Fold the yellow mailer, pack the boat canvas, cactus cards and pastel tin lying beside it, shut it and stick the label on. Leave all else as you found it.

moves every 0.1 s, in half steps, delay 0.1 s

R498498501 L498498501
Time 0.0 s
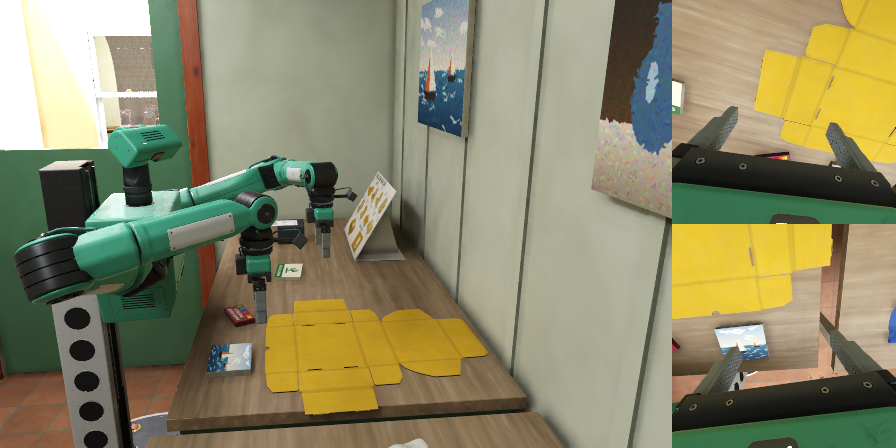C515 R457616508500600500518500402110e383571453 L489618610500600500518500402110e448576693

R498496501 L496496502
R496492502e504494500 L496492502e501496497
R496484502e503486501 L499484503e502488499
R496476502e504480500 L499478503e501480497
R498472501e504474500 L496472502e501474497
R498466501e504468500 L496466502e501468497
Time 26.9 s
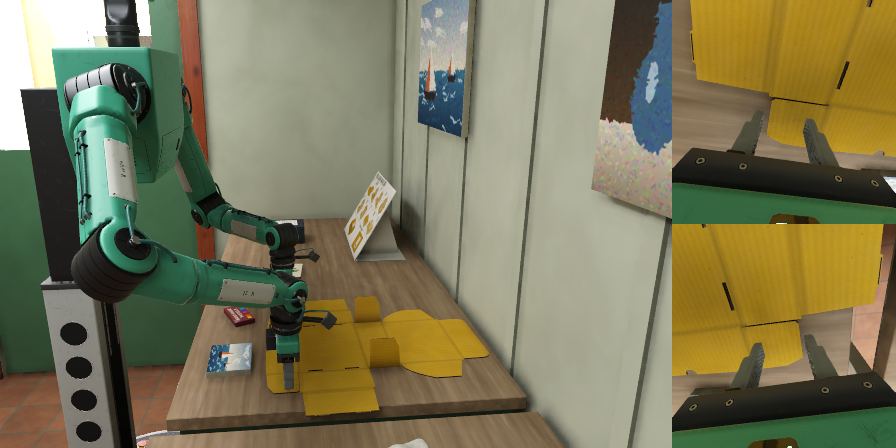C515 R472658507499599510511510401051e411564442 L462659595501600491511491401050e396601667

L494498502
R496498502
hold
hold
hold
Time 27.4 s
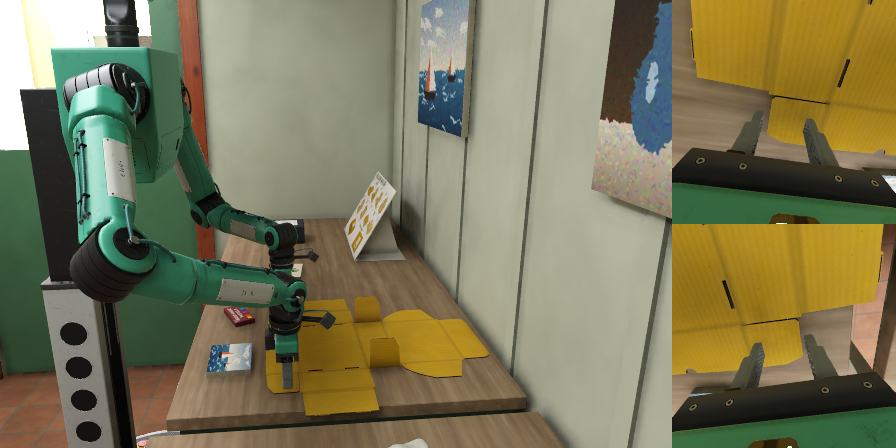C515 R471658507499599510511510401051e411564442 L461659595501600491511491401050e396601667

hold
R500510502 L500512500
R502524502498500500500 L502524498
R500524504 L502524496
R500516506 L500514494
R497506516 L499506488
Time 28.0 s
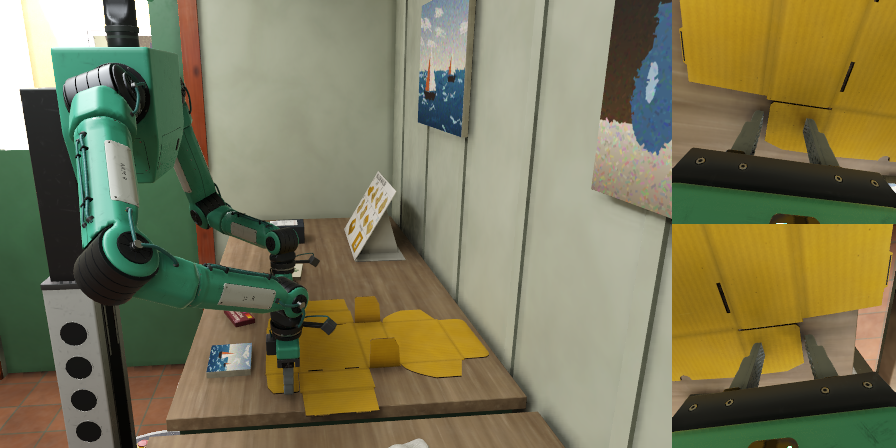C515 R472661507499600509511509401051e412567444 L462663594501600491511491401050e396601666

R496498522 L500502480498500500500
R497488516 L499492482
R497474514 L499476484
R496458520 L499458482
R494458520 L499458482
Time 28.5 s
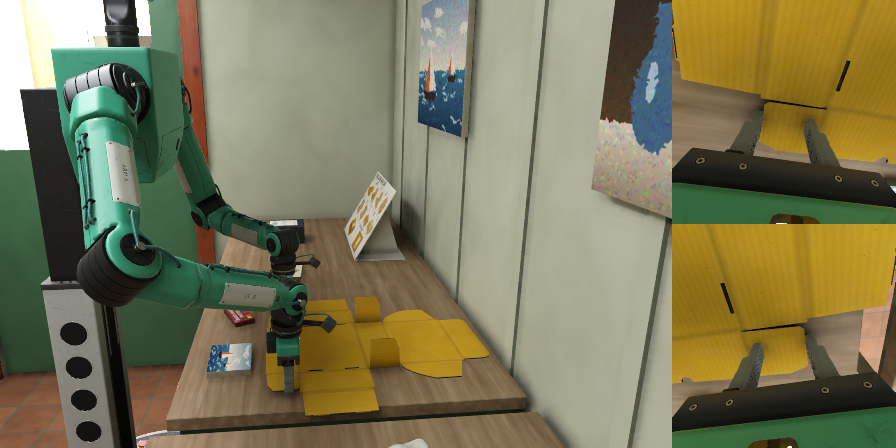C515 R472660509499600508510508401052e412567445 L462661593500600493511493401052e397601664

R498500502508498501500 L496500502492500499500
R499546482510498501500 L494544520490500499500
R501538490 L497540514
R497504518 L501506486496500498500
R494472528506500500500 L502472476494500498500
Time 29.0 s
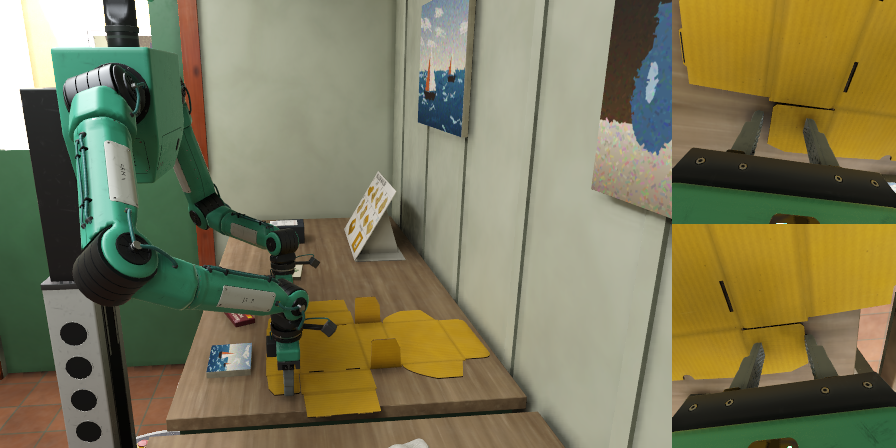C515 R472662508499599511511512401051e411567444 L462663594501599489511489401051e395601666

R496448520510500501500 L502448480490500499500e508496507
R496434524516500501500 L502434476482500499500
R493434540524500504500 L503436464474500496500
R492444556530500504500 L502446450470500496500
R491458563532500504500e502496498 L505458438468500496500
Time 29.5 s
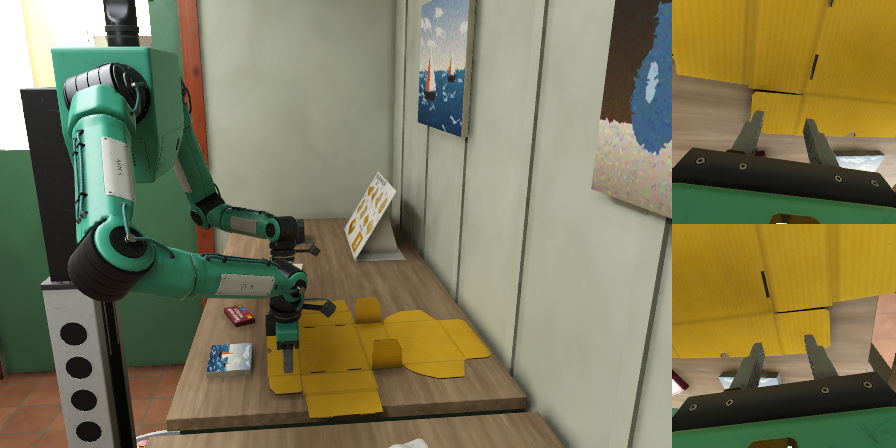C515 R471649516497597523511524403051e411563441 L463650586503597477511476403050e396601666

R491474567534500503500 L507474434466500497500
R493490566532500502500 L505492436468502498500
R492508558530502504500 L504510446470500496500
R492522548524502504500 L503524458474500496500
R493536534518500501500 L500534470482500497500
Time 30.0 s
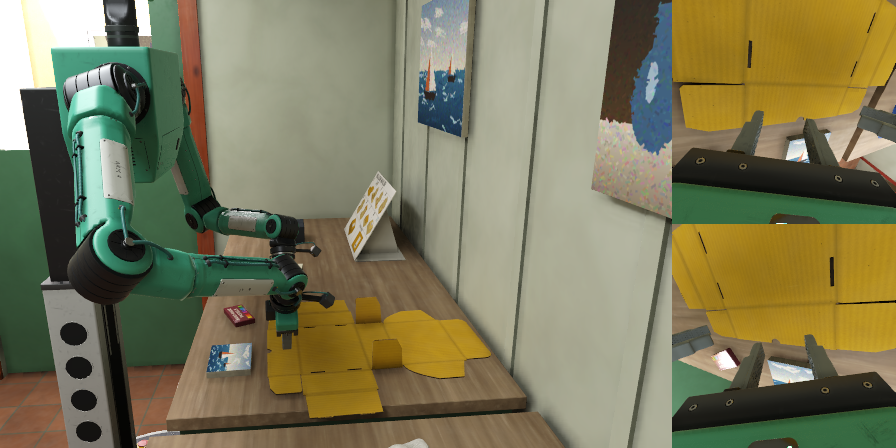C515 R469645532494586550509551414051e410566443 L465646570505586450510450414050e393603660

R496544524512500501500 L500544480488500499500
R499544512 L499544492494500500500
R498536506 L500536498
R498522504500500498500 L498522500
R498508502 L498508500
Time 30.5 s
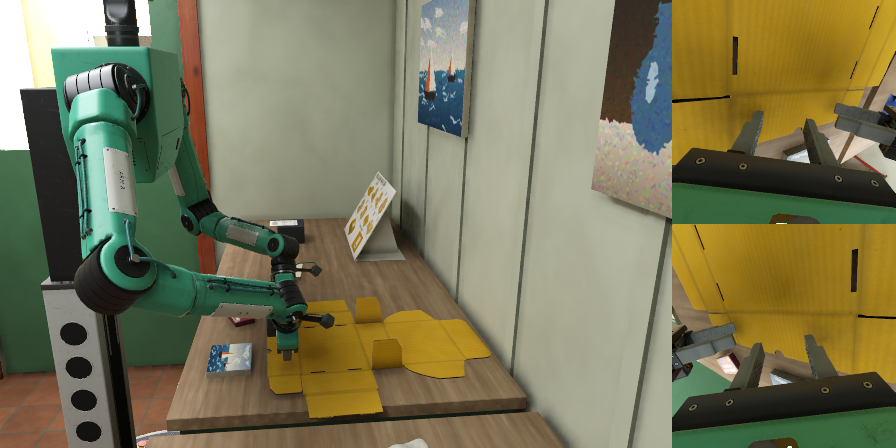C515 R468656537493581558508559419051e409573449 L465657564506581442509441419050e391604657

hold
R498496500498500500500 L498496504502500500500
R498484498490500499500 L498484506510500501500
R499470492480500498500 L499470512518500501500
R500464480472498498500 L496464522528500502500
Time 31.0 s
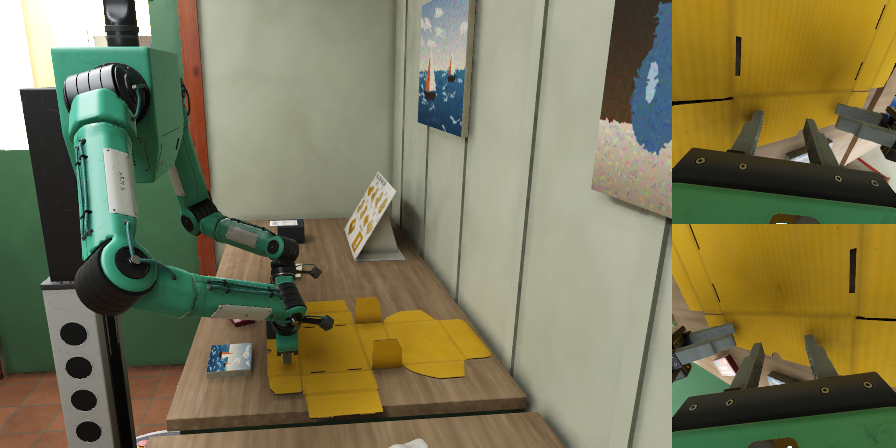C515 R468656537494582556509557418051e409573449 L465657565506583444509444418050e391604656

R502464468464498495500 L493464536536500505500
R504468452462500495500 L492468550538500505500
R498476444464498495500 L498476558536502503500
R459490455472488494500 L529490544528512498500
R420500472481476492500 L562498525520526496500
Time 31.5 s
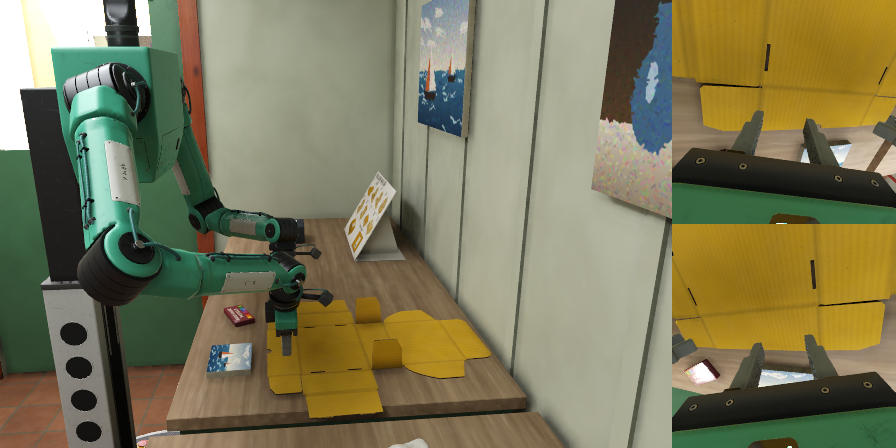C515 R469648527497596529511529405051e413566444 L464649575503596471510471405050e397602657

R405506481487468493500 L573504510514532497500
R417504484490466493500 L566504505512532497500
R443504490492466493500 L546504500510534495500
R470502494494466496500 L529504494506536496500
R486500499496464496500 L517508491504536496500
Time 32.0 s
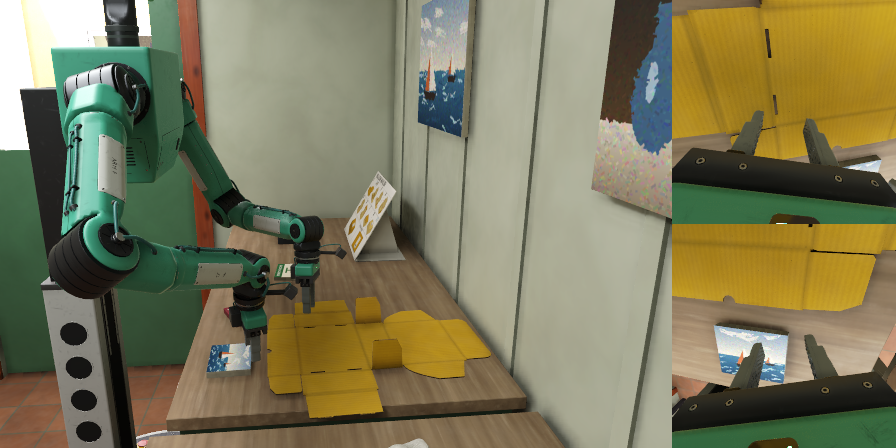C515 R450649521498599516538515409051e406561438 L480650578501599485482485403050e416596654

R492502499496464498500 L513508489504534496500
R494502500496464498500 L509508487504534496500
R494502500496466496500 L507506487504534498500
R496500500496466496500 L507506487504536498500
R496500500496464496500 L507506487502536498500
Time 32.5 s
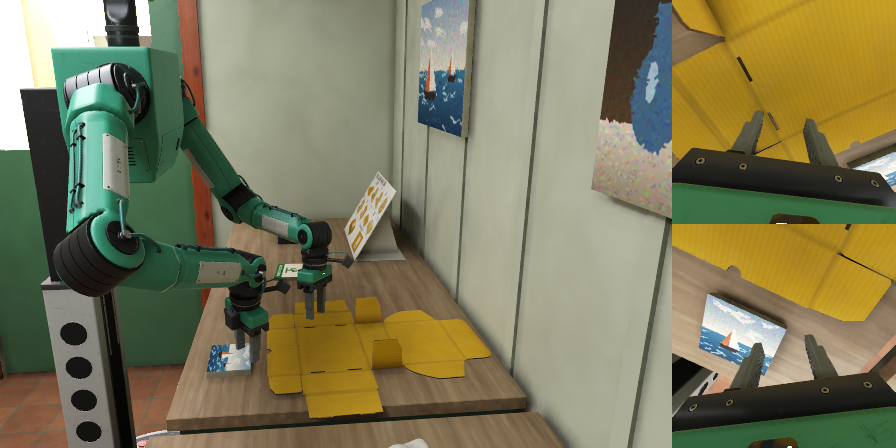C515 R448650520497599511566511426051e408560438 L484652574499599489451490413050e424592651

R496500498496464496500e518494501 L507506487502534496500
R496500498496466498500 L505508484504534496500
R496500500496466498500 L507506485504534498500
R496500500498466498500 L507506487504534498500e529480482
R496502500498464496500 L507508487502536496500
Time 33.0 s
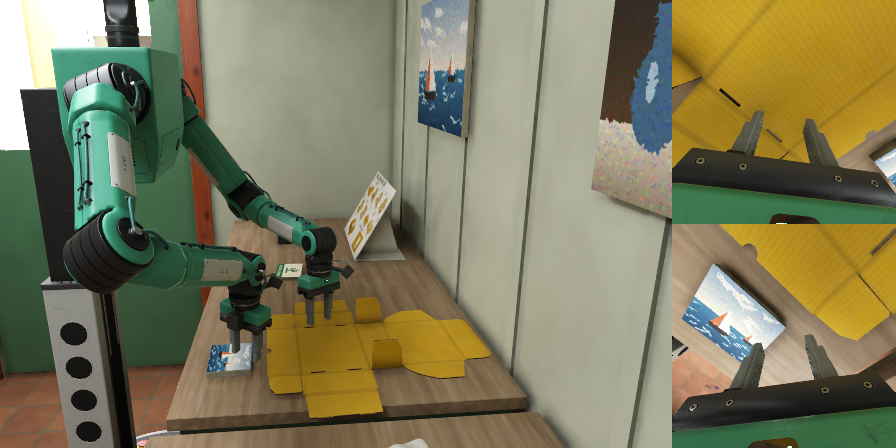C515 R447650519496600507587506451051e412559439 L486655570498600493426494433050e430589647

R498500500496464496500 L507508487502536496500
R498500500496464496500 L507506487504534498500
R498500500496466496500 L507506487504534498500
R498502498496466498500 L509506485504536498500
R498500500496464498500 L509506487504536496500
